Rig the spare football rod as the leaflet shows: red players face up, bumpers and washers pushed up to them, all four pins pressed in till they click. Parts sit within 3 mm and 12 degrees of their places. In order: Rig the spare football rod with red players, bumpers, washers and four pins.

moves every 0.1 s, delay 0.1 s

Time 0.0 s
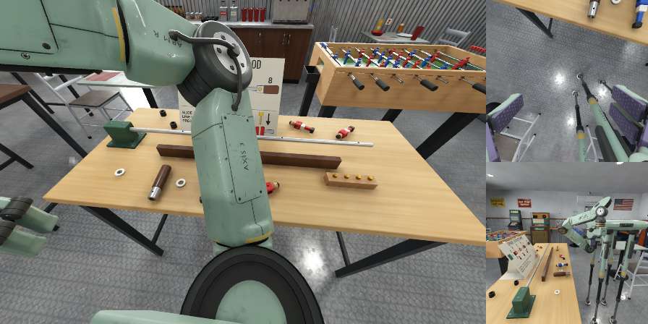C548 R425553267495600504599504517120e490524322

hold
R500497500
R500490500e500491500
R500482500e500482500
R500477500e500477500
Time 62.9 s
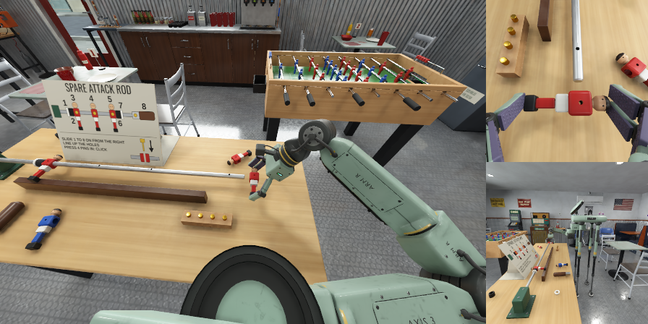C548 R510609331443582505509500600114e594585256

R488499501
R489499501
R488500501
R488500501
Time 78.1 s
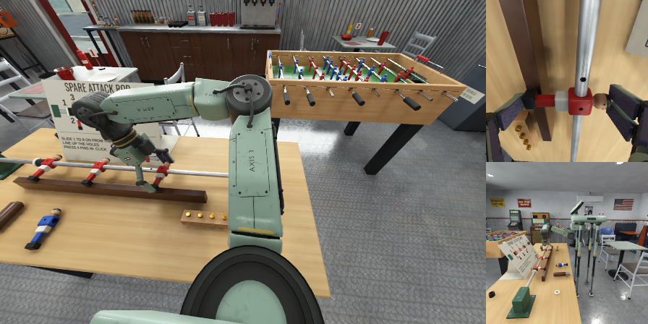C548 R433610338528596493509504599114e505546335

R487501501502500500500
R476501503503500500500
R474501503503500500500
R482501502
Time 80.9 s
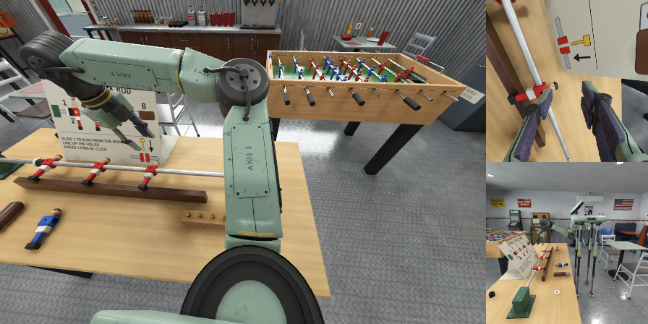C548 R420585354512597519532478592044e502537331

B500502500
B499505500
B498509500
B497513500
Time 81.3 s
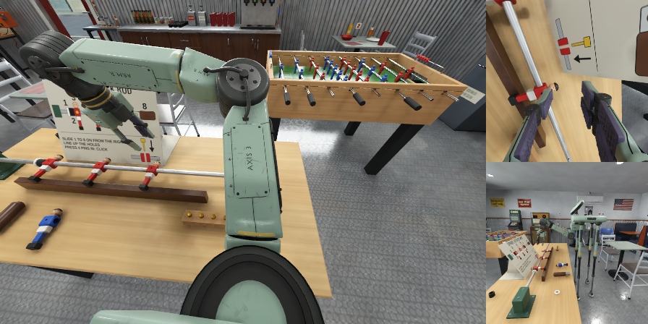C548 R420585354512597519532478592044e502537331

B497516500
B497519500
B496523500
B495526500
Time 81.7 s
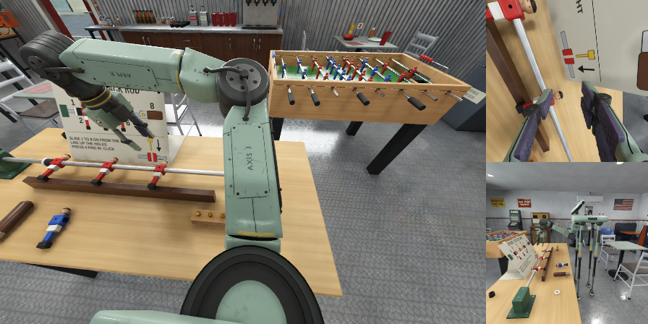C548 R420585354511597519532478592044e503537331

B495529500
B494532500
B494534500
B493537500
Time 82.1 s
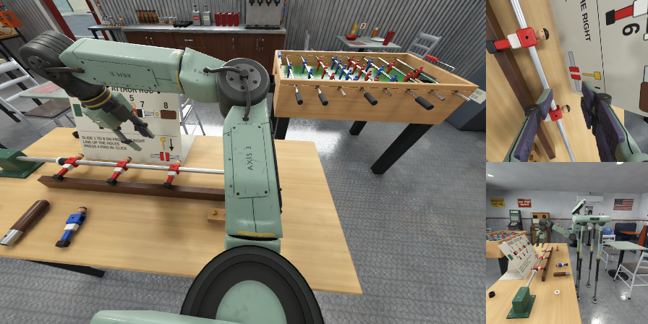C548 R420585354512597519532478592044e503537331

B493539499
B493541499
B492543500
B492543500
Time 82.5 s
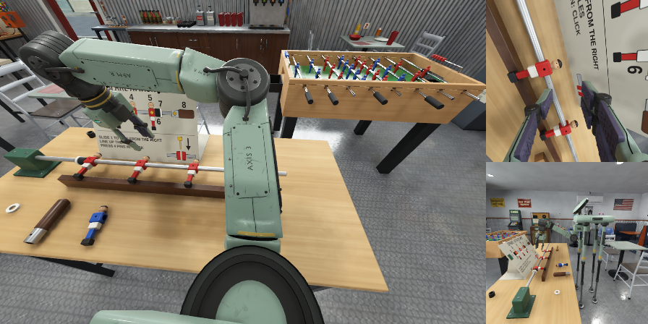C548 R420585354512597519532478592044e504537331

B492544500
B492545500
B491547500
R499500500 B491547500
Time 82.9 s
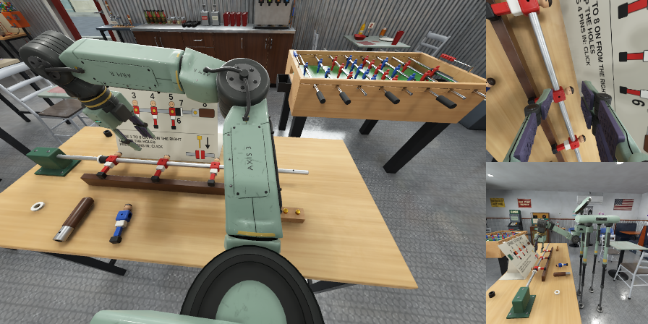C548 R420585354512597519532478592044e504537331

B491547500
B492546500
B492545499
B492544499
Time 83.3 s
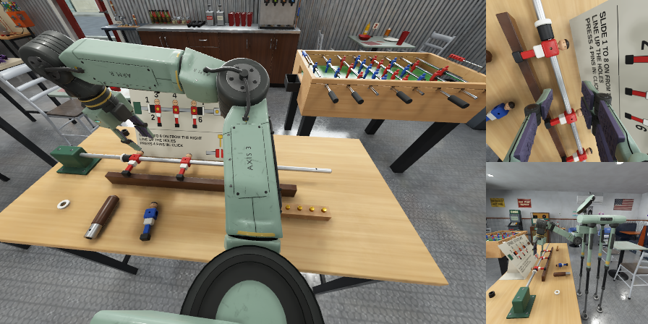C548 R420585354512597519532478592044e504537332

B492543500
B492543500
B492540500
B493538500
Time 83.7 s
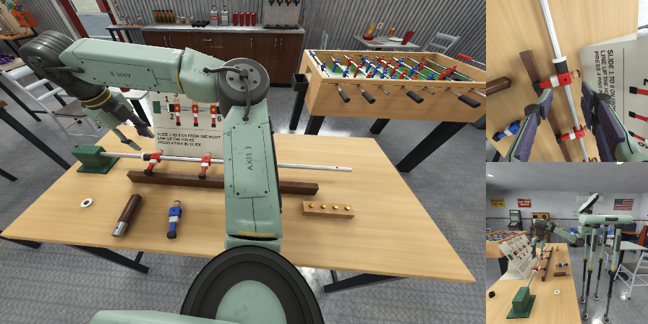C548 R420585354512597519532478592044e504537332

B494536500
B494534500
B494530500
B495527500
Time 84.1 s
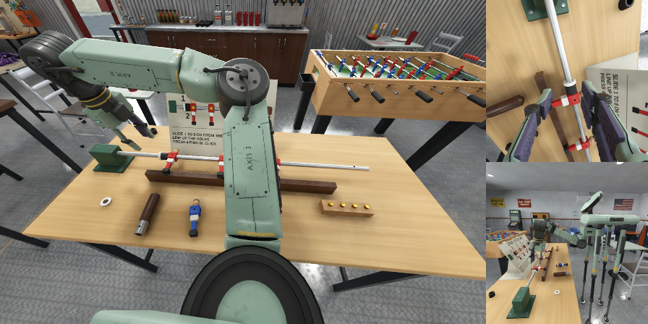C548 R420585354512597519532478592044e503537331

B496523500
B496521500
B497518500
B497514500
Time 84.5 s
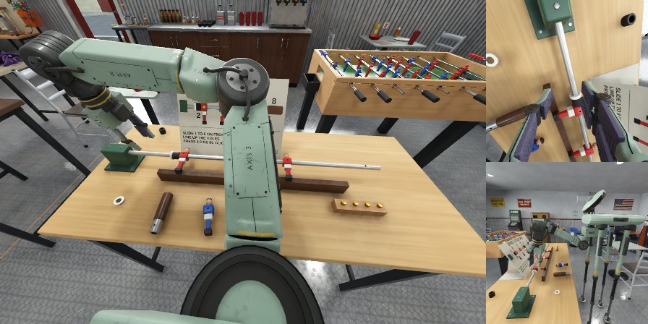C548 R420585354512597519532478592044e503537331

B498510500
B499506500
hold
hold
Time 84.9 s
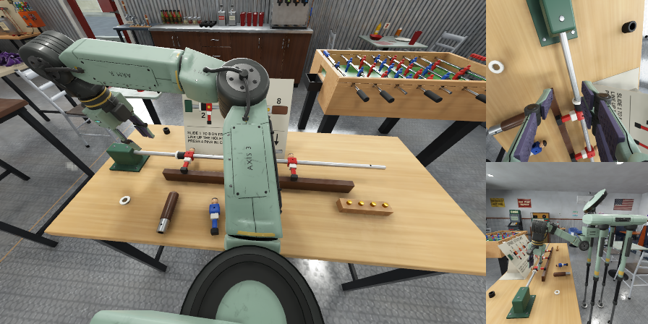C548 R420585355512597519532478592044e502537331

hold
hold
hold
hold
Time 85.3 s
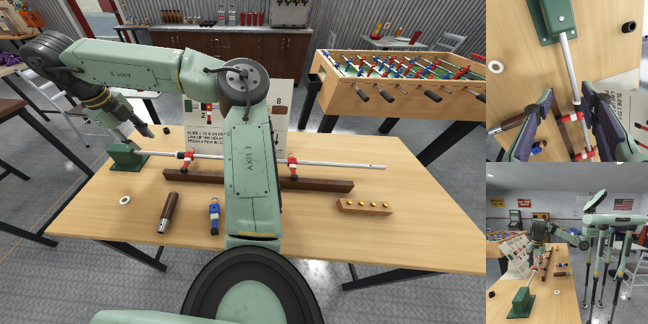C548 R420585354512597519532478592044e501537331

R499501504501502501500
R497504514505506504500
R495509528510511509500e507507504
R493512543515516514500e512512506
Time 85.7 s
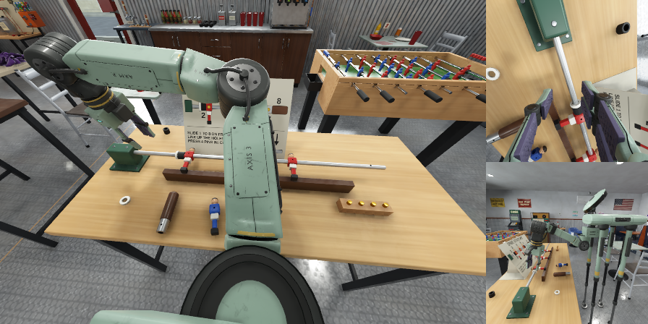C548 R419586358509597524538475589044e502538331

R492513555518520519500e515515507
R491511563521521524500e518517507
R491506566522520527500e521518506
R492501566522519530500e522520506
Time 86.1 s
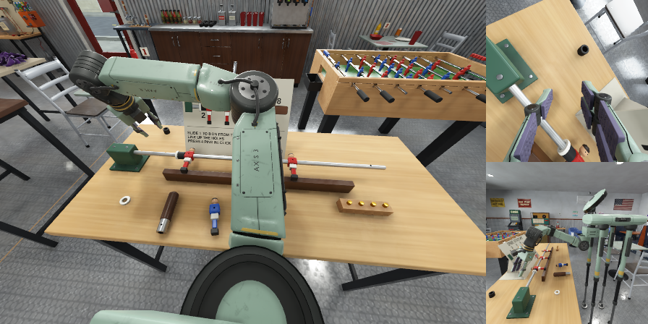C548 R415590381493588547568470567044e507543334

R493497559521515530500e523520505
R495494549518510529500e523519504
R495492537515506526500e520517503
R496492527511503521500e516514502
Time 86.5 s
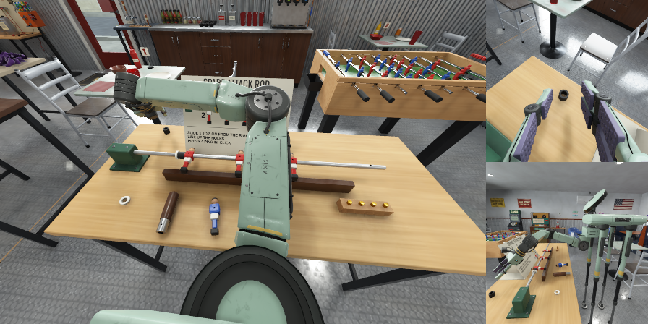C548 R413589404473565571588488545044e515551336

R497494517508501515500e512510501
R499497508505500508500e508506500
hold
hold
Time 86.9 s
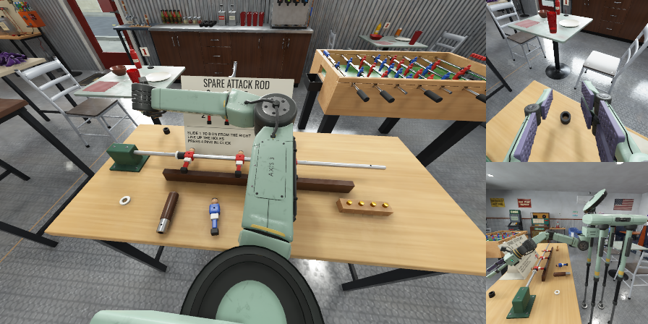C548 R412587410464552577590500543044e520556337

R499500500
hold
R500503500
R500516500
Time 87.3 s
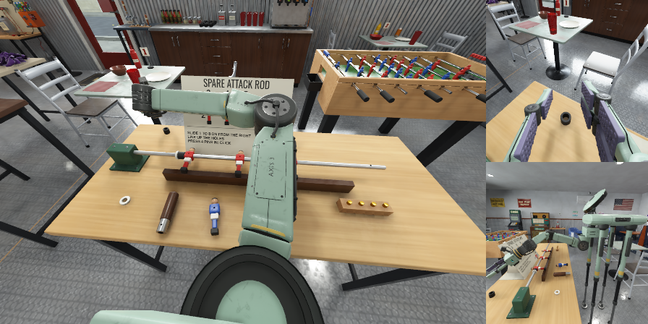C548 R411587410463551578590500543044e520556337

R500529500
R499536500
R500532500
R500520500
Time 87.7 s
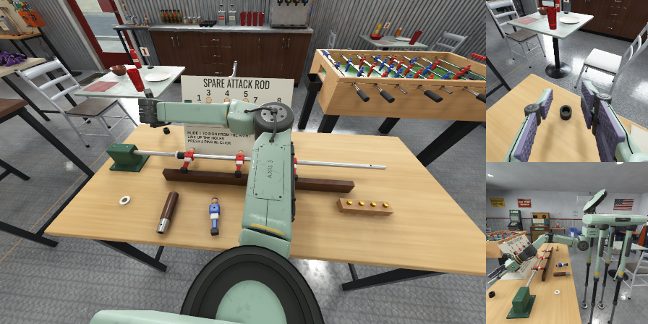C548 R411599410463552577590500543044e521561338

R500507500
hold
hold
R498516503e498505501
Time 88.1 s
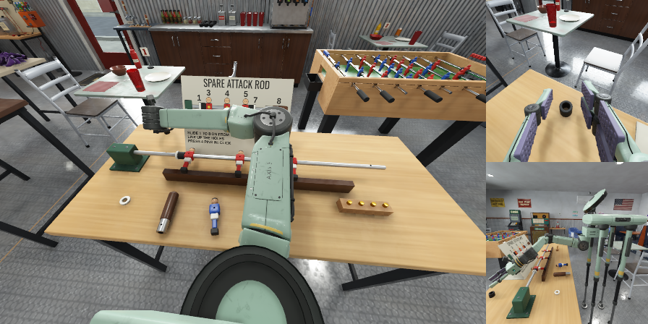C548 R411602410463551578590500543044e521565339

R496530506500501501500
R496536507
R497530506
R498519504
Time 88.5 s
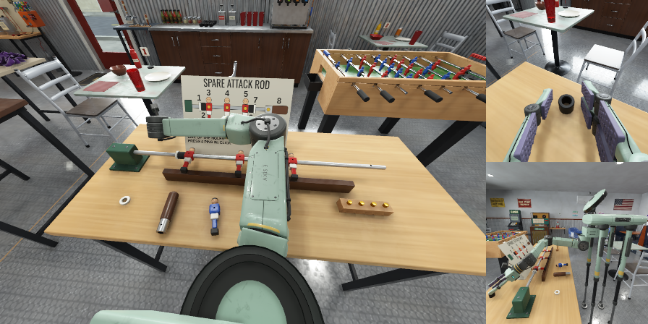C548 R410613413464551578591500542044e519570340

R499510502
R500503501
hold
R500500500499500500476
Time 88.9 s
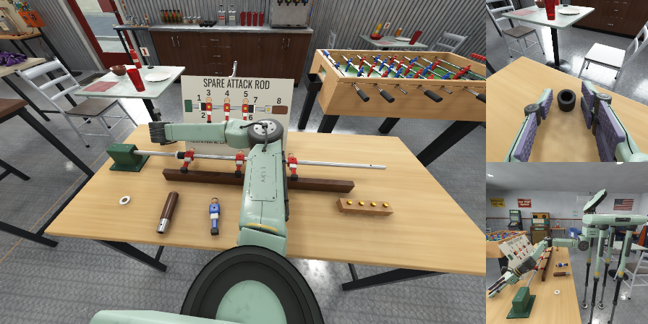C548 R410617414464551578591500542044e518574340

hold
R500499500500500500500
hold
R500500500
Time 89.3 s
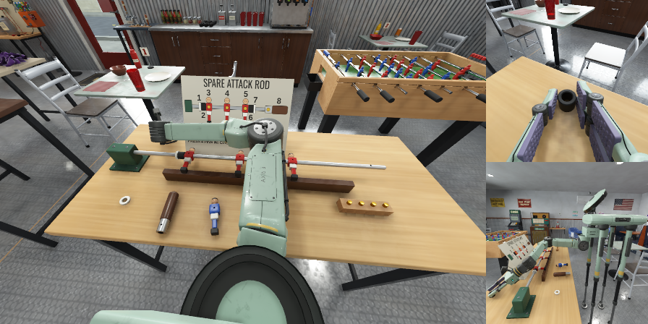C548 R409617414464552578591501542029e518574340

hold
hold
hold
hold
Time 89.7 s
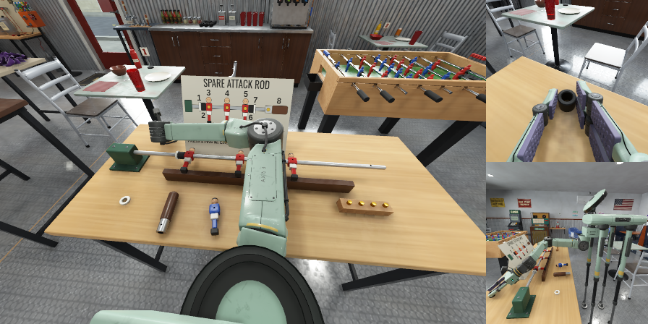C548 R409617414464551578591501542028e518574340

hold
R502485498499500501500
R504469496499501502500e507479497
R511455490498502503500
